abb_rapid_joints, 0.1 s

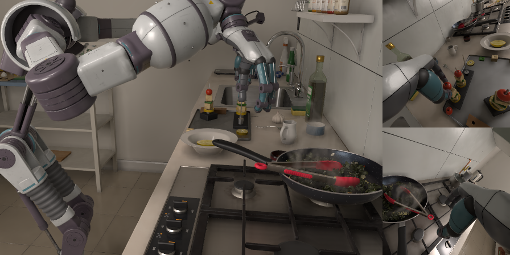R joints 75 74 -32 102 43 -115 80, 627 -656 269, -3 -1 -100, 25 -97 1, 76, tips 21 10 153, 30 106 155, 5 106 155. L joints 111 38 -90 79 111 -57 -20, 820 78 153, -15 -9 -98, -52 85 0, 11, tips 22 -38 153, 23 -82 155, 9 -56 78. Torso joints 490. Base. Camera 356 -1470 480, 14 94 -32, 99 -15 0
T_ROB_R: MoveAbsJ [74.8,73.7,-31.5,102.2,43.3,-115.1,79.6], vmax, fine, tool0;
T_ROB_R: g_MoveTo 76.3;
T_ROB_R: Set_thumb [21.5,9.6,153.3];
T_ROB_R: Set_index [29.6,106.1,154.7];
T_ROB_R: Set_middle [5.3,106.5,154.5];
T_ROB_L: MoveAbsJ [110.8,37.6,-90.1,79.2,111.2,-57.0,-20.2], vmax, fine, tool0;
T_ROB_L: g_MoveTo 10.9;
T_ROB_L: Set_thumb [21.7,-37.9,152.9];
T_ROB_L: Set_index [22.8,-82.5,154.8];
T_ROB_L: Set_middle [9.1,-55.9,78.3];
Set_torso [489.9];
Set_base [0.0,0.0,0.0];

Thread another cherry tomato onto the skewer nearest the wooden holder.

T_ROB_R: MoveAbsJ [74.9,73.7,-31.4,102.3,43.4,-115.2,79.6], vmax, fine, tool0;
T_ROB_R: g_MoveTo 76.5;
T_ROB_R: Set_thumb [21.5,9.7,153.3];
T_ROB_R: Set_index [29.9,106.7,154.7];
T_ROB_R: Set_middle [5.4,105.7,154.7];
T_ROB_L: MoveAbsJ [109.8,37.6,-91.2,79.2,111.1,-55.3,-21.0], vmax, fine, tool0;
T_ROB_L: g_MoveTo 0.0;
T_ROB_L: Set_thumb [22.2,-40.4,152.4];
T_ROB_L: Set_index [23.3,-80.5,154.3];
T_ROB_L: Set_middle [9.1,-55.9,78.2];
Set_base [0.2,0.1,0.0];
